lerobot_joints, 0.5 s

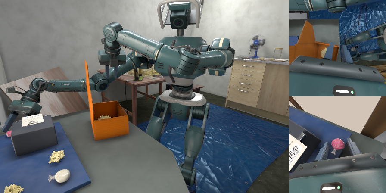R joints 52 29 -6 46 -130 59 -37, 709 -428 30, 71 19 -68, 27 -96 0, 57. L joints 88 -15 -66 66 -83 94 -46, 363 -212 210, -27 -34 -90, -77 63 0, 26. Torso joints 317. Base. Camera 956 300 358, -83 -47 -31, -49 87 1
{"right_j1.pos": 51.8, "right_j2.pos": 29.3, "right_j3.pos": -6.4, "right_j4.pos": 46.0, "right_j5.pos": -130.4, "right_j6.pos": 59.1, "right_j7.pos": -36.7, "right_grip.pos": 52, "left_j1.pos": 88.4, "left_j2.pos": -15.4, "left_j3.pos": -66.1, "left_j4.pos": 65.8, "left_j5.pos": -82.6, "left_j6.pos": 94.2, "left_j7.pos": -46.3, "left_grip.pos": 24, "t1.pos": 316.7, "forward.pos": 0.0, "left.pos": 0.0, "turn_left.pos": 0.0}

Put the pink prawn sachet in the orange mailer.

{"right_j1.pos": 51.8, "right_j2.pos": 29.3, "right_j3.pos": -6.4, "right_j4.pos": 46.0, "right_j5.pos": -130.4, "right_j6.pos": 59.1, "right_j7.pos": -36.7, "right_grip.pos": 45, "left_j1.pos": 88.4, "left_j2.pos": -15.4, "left_j3.pos": -66.1, "left_j4.pos": 65.8, "left_j5.pos": -82.6, "left_j6.pos": 94.2, "left_j7.pos": -46.3, "left_grip.pos": 24, "t1.pos": 316.7, "forward.pos": 0.0, "left.pos": 0.0, "turn_left.pos": 0.0}
